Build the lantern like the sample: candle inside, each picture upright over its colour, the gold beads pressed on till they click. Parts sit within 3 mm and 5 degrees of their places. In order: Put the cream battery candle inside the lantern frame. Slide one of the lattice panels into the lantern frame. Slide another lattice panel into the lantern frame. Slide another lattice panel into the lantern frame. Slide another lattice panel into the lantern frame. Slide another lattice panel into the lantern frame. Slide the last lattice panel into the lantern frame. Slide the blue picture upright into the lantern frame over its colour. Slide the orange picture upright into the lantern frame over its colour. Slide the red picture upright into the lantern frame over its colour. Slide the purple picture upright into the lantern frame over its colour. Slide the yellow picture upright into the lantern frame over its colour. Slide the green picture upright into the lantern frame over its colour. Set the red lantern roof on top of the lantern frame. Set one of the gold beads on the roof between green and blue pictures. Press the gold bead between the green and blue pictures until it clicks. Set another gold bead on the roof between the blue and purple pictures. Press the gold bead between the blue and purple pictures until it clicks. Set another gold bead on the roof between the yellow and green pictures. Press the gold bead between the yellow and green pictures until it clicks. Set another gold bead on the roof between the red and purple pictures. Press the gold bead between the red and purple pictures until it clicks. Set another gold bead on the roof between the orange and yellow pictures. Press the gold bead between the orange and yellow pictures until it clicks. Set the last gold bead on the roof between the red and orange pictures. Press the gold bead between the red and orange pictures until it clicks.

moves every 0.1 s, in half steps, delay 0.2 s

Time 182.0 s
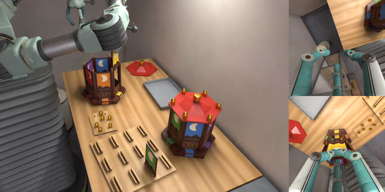C536 R469612485497600501421498439000t500492645i506501645m492505646e473564414 L410608559500600500555500417043t500530647i525485647m475485647e346561586

R497582497
R497588497
R496584499
R498574499
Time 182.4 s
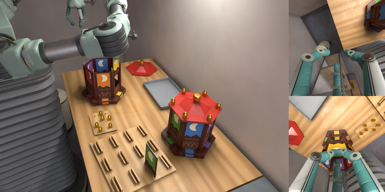C536 R469624485497600501421498439000t500492645i506501645m492505646e475572414 L410608559500600500555500417043t500530647i525485647m475485647e346561586

R498556499
R499538497t500514492i482491487m520487486
R499520497t500505497i493497496m507495496
R499508497t500499500i501500500m499500500
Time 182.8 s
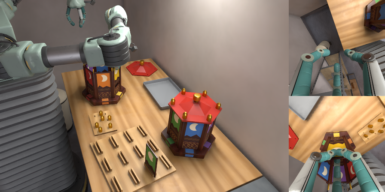C536 R469635485497600501421498439000t500492645i506501645m492505646e476579414 L410608559500600500555500417043t500530647i525485647m475485647e346561586

Rt500498500i502501500m498501500
Rt500497500i503502500m498501500
Rt500496500i503502500m497502500
Rt500494500i506505500m496502499
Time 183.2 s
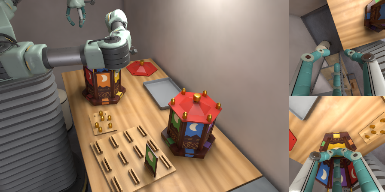C536 R469636485497600501421498439005t500490646i508502645m489507647e476580414 L410607559500600500555500417043t500530647i525485647m475485647e346561586

Rt500495501i505505501
R496498499m498501500
hold
hold
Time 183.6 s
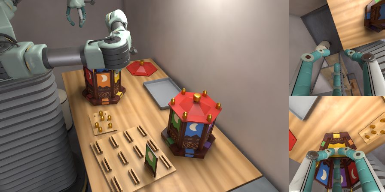C536 R469637485497600501421498439016t500484646i513507646m486509646e476580414 L410608559500600500555500417043t500530647i525485647m475485647e346561586

Ri500501501
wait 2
R499484497
R499470497
R498442499
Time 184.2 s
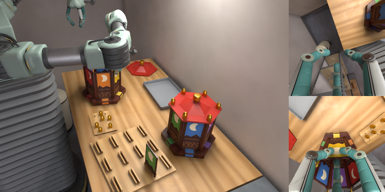C536 R469636485497600501421498439017t500483647i514508647m485509647e476580414 L410608559500600500555500417043t500530647i525485647m475485647e346561586

R499422496500498500500
R506418477500494500500
R516432450500488500500
R530458411501480498500
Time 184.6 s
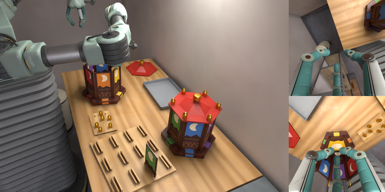C536 R469626484497600501422498438017t500483647i514508647m485509647e475573413 L410608560500600500555500417043t500530647i525485647m475485647e346561586

R543480377501472498500
R553498353501468498500
R555508343500464500500
R556512340500464500500
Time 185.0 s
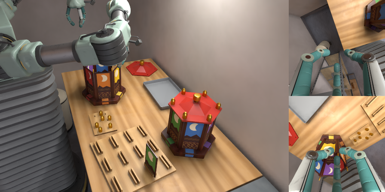C536 R477622464498600501432499426017t500483647i514508647m485509647e473570396 L410608559500600500555500417043t500530647i525485647m475485647e346561586

R555514341501462498500
R555514341499462497500
R555514341499462497500
R555514341499462497500
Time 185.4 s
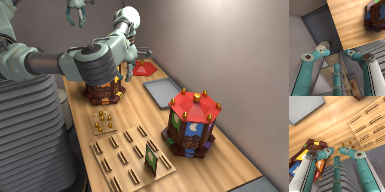C536 R485624441498600501447500415017t500483647i514508647m485509647e466572373 L410607559500600500555500417043t500530647i525485647m475485647e346561586

R555514341499462497500
R555514341499462497500
R555514341499462497500
R555514341499462497500
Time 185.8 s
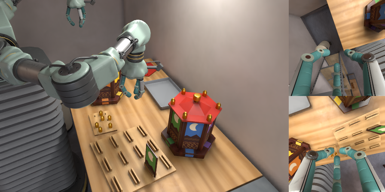C536 R496627412499600501468501405017t500483647i514508647m485509647e457577356 L410607559500600500555500417043t500530647i525485647m475485647e346561586

R553514343498462499500
R552514346498464499500
R547514358498466499500
R540522385499472497500
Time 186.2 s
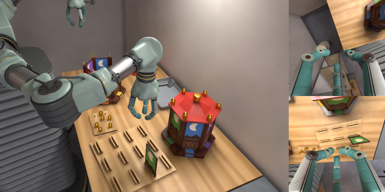C536 R506630387499600501488501401017t500483647i514508647m485509647e449582347 L410607559500600500555500417043t500530647i525485647m475485647e346561586

R529530415499478497500
R514536450
R506534479
R500524494
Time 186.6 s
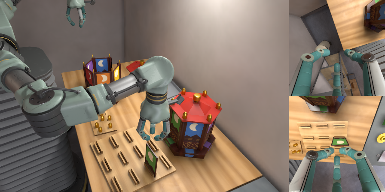C536 R511634373500600501499501400017t500483647i514508647m485509647e447584344 L410607559500600500555500417043t500530647i525485647m475485647e346561586

R498514499
hold
hold
hold
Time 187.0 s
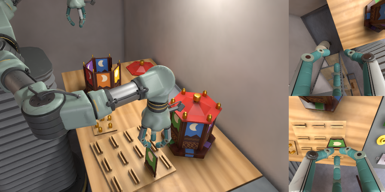C536 R511638373500600500500500400017t500483647i514508647m485509647e446585344 L410608559500600500555500417043t500530647i525485647m475485647e346561586

hold
hold
hold
R494494504
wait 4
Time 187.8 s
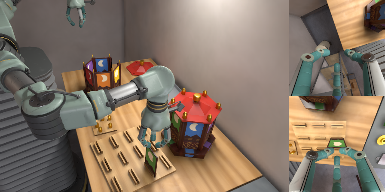C536 R511638373500600500500500400017t500483647i514508647m485509647e446585344 L410607559500600500555500417043t500530647i525485647m475485647e346561586

R497504501
R497514501
R495532502
R495544502498500499500
R495550502
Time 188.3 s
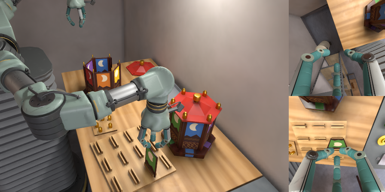C536 R511640373500600500500500400017t500483647i514508647m485509647e446586344 L410607559500600500555500417043t500530647i525485647m475485647e346561586

R495548502t500504500i496498500m504497500
R496538501t500505500i495497500
R496528501t500505500m505497500
R497516501t500505500i495497500m505497500
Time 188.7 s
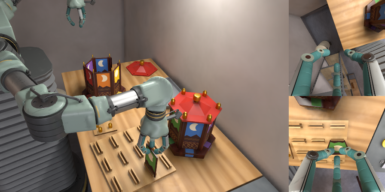C536 R510649373500600499500499400010t500487647i511506647m488507647e446587344 L410607559500600500555500417043t500530647i525485647m475485647e346561586

R497506501t500505500i495497500m505497500
Rt500505500i499500499m501500499
Rt500506500
Rt500505497i492496496m509495495
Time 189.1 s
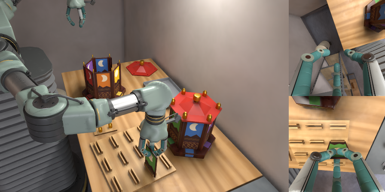C536 R510651374500600500500500400005t500491647i508504648m489506648e446587344 L410607559500600500555500417043t500530647i525485647m475485647e346561586

Rt500512493i482490490m519488489
Rt500518487i474485481m528483480
R496494501t500520486i474485479m529483478
R496482501i474486479m528484479
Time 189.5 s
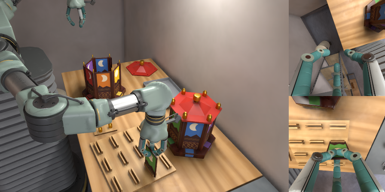C536 R510651373500600500500500400000t500493646i506502646m491505647e446587344 L410607559500600500555500417043t500530647i525485647m475485647e346561586

R497466503
R494442511
R489422524
R478414560500498500500
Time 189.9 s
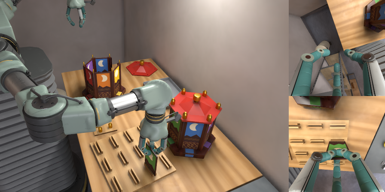C536 R510646374500600500500500400000t500493646i505502646m491505647e446587343 L410607559500600500555500417043t500530647i525485647m475485647e346561586

R464416598499496502500e523468525
R454422628499496502500e532460535
R447426645499494502500
R443428650
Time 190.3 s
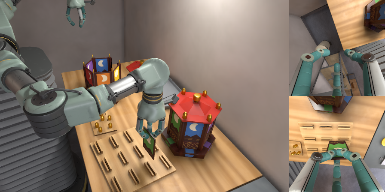C536 R505633390500600500502500400000t500493646i505502646m491505647e449583346 L410607559500600500555500417043t500530647i525485647m475485647e346561586

R443430652499494502500
R443430652
R443432652499494502500
R443432652
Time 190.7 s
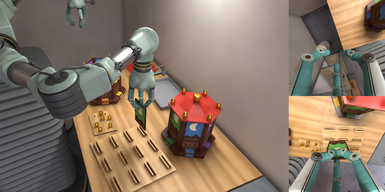C536 R496622414500600499505499400000t500493646i505502646m491505647e456575356 L410608559500600500555500417043t500530647i525485647m475485647e346561586

R443432652499494502500
R443432652
R445432652500494500500
R445432652500494500500
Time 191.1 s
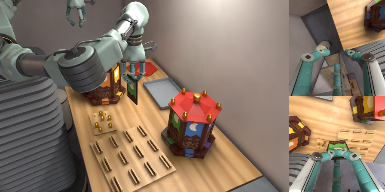C536 R488611439499600498508498400000t500493646i505502646m491505647e464566372 L410607559500600500555500417043t500530647i525485647m475485647e346561586

R442434653
R441444655501494503500
R441456657501494503500
R442470660501494503500
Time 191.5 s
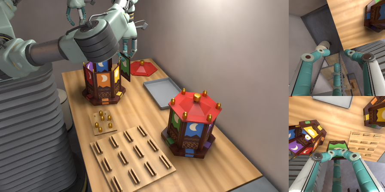C536 R480602461499600498510498401000t500493646i505502646m491505647e469557394 L410608559500600500555500417043t500530647i525485647m475485647e346561586

R441478662500494500500
R443486656500494500500
R446492642
R457506612502496501500
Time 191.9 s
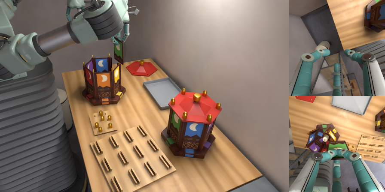C536 R470598491498600497514497401000t500493646i505502646m491505647e468553420 L410608560500600500555500417043t500530647i525485647m475485647e346561586

R469518578
R482528543
R492530516
R497524501
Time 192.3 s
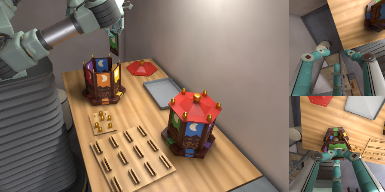C536 R465601504497600497516498401000t500493646i505502646m491505647e466553435 L410608560500600500555500417043t500530647i525485647m475485647e346561586

R499516497
hold
hold
hold
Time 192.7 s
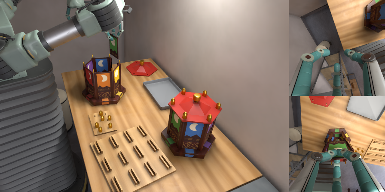C536 R465604504497600498516498401000t500493646i505502646m491505647e467556436 L410608560500600500555500417043t500530647i525485647m475485647e346561586

hold
hold
R500498494
R501500492
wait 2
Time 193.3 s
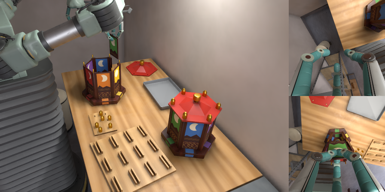C536 R465604504497600498516498401000t500493646i505502646m491505647e467556435 L410608560500600500555500417043t500530647i525485647m475485647e346561586

hold
R498504499496498499500
R496514501495496496500
R495522502
R496528501
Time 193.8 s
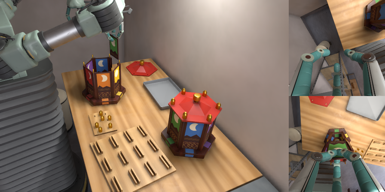C536 R465605504498600496516497401000t500493646i505502646m491505647e467556436 L410608560500600500555500417043t500530647i525485647m475485647e346561586

R498528499500498500500
R499524497
R499516496
hold
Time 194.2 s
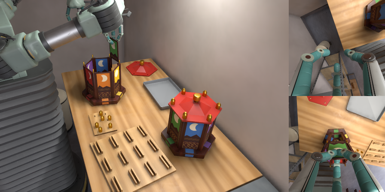C536 R465610504499600495518496402000t500493646i505502646m491505647e467559436 L410608560500600500555500417043t500530647i525485647m475485647e346561586

Rm528484479
hold
hold
R499510497
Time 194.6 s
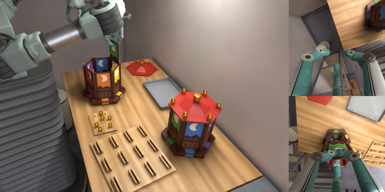C536 R465611504499600496518496402000t500493646i506502646m491505647e468560436 L410608560500600500555500417043t500530647i525485647m475485647e346561586

R499524497
R499548497
R499566497
R499582497
R499588497
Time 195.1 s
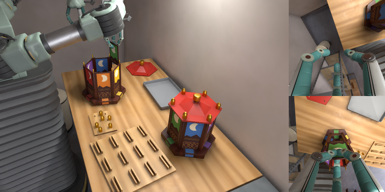C536 R465616504499600496518496402000t500493646i506502646m491505647e469564436 L410608560500600500555500417043t500530647i525485647m475485647e346561586

R497584497
R497576497
R497556497
R499538497t500515491i480490486m522487485
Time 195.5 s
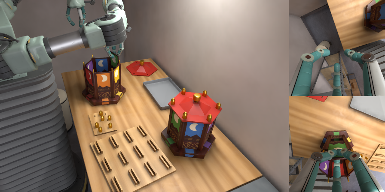C536 R465630504499600496518496402000t500493646i506502646m491505647e471573436 L410608560500600500555500417043t500530647i525485647m475485647e346561586

R499520497t500505497i493496496m508495496
Rt500499500i501500500m499500500
Rt500498500i502501500m498501500
Rt500498500i503502500m498502500
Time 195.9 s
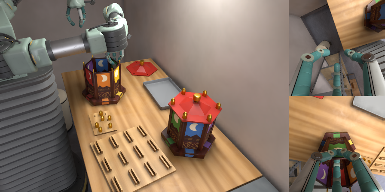C536 R465637504499600496518496402002t500491646i506501646m490505647e472576436 L410608560500600500555500417043t500530647i525485647m475485647e346561586

Rt500497499i503503499m497502499
Rt500493500i507506500m495503499
Rt500492500m497502499
Rt500495501i504504501
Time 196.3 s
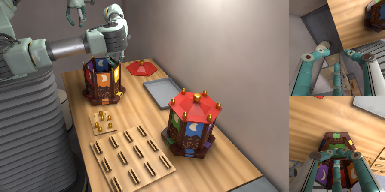C536 R465637504499600496518496402008t500489646i509503646m488507647e472576436 L410608560500600500555500417043t500530647i525485647m475485647e346561586

Rt500499500
R499498497t500501500
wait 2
R499486497
R499472497m501500500
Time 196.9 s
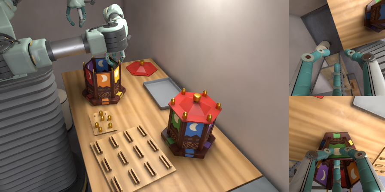C536 R465637504499600496518496402018t500483646i514508647m485509646e472576436 L410608560500600500555500417043t500530647i525485647m475485647e346561586

R499444497
R500424494
R507414481
R515418459
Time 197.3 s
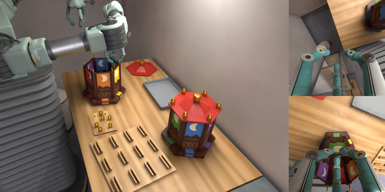C536 R465629504499600496518496402017t500483646i514508647m486509646e471572436 L410608560500600500555500417043t500530647i525485647m475485647e346561586

R532432424
R548444392503500499500e512476396
R559454368
R564460359504500499500
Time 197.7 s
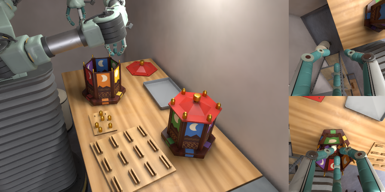C536 R471618492499600496518497402017t500483646i514508647m486509646e472564426 L410608560500600500555500417043t500530647i525485647m475485647e346561586

R563462357504500499500
R561462361
R555466373503500499500
R546470391
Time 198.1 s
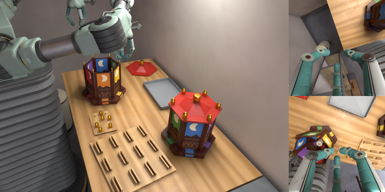C536 R480613472500600499518499402017t500483646i514508647m486509646e472562403 L410607559500600500555500417043t500530647i525485647m475485647e346561586

R534478419
R522484444500500500500
R511490470
R505494487
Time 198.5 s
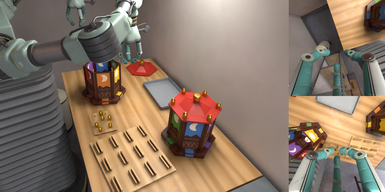C536 R487609456500600500518500402017t500483646i514508647m486509646e469561390 L410607559500600500555500417043t500530647i525485647m475485647e346561586

hold
hold
hold
hold
hold
